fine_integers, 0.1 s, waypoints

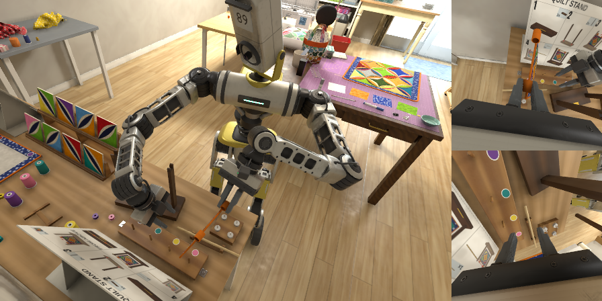R 510 -182 946, -21 36 -91, -94 16 29, 42. L 507 0 1089, 51 -26 -82, -36 -93 8, 17. Base. Camera 888 47 1659, -72 -12 -69, -24 97 8
51005,-18236,94579,-18792,23468,6565,4172,50688,4,108942,27937,-4889,8497,1685,0,0,0

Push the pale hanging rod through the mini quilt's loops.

49986,-18281,91779,-19262,23765,6483,4172,50659,58,108945,27840,-4840,8560,81,42,-2,5
